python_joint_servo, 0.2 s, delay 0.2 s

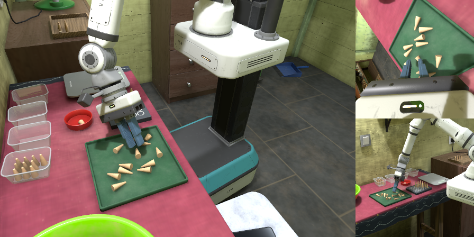R joints -17 51 107 -113 -38 -77, 524 275 48, -10 56 -82, 54 -66 -52, 19. Torso joints 486. Base. Camera 715 721 506, -46 -64 -62, -83 56 4
arm.servo_j([-0.299, 0.886, 1.868, -1.978, -0.665, -1.351])
arm.gripper.move(0.019)
torso.move(0.486)
base.move(0.000, 0.000, 0.000)

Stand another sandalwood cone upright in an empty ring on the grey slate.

arm.servo_j([-0.221, 1.008, 1.635, -2.333, -1.066, -0.436])
